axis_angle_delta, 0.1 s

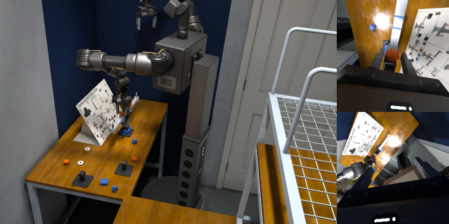R 330 -80 1481, 0 0 -100, -40 -92 0, 110. L 329 196 994, 1 0 -100, 99 15 1, 44. Base. Camera -619 1626 2013, 35 -79 -50, -89 -44 7

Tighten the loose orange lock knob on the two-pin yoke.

right position: 0.0 0.0 0.0
left position: -0.1 -0.1 0.0; rotation: -0.01 0.01 1.00 17.7
base: 0.0 0.0 0.0
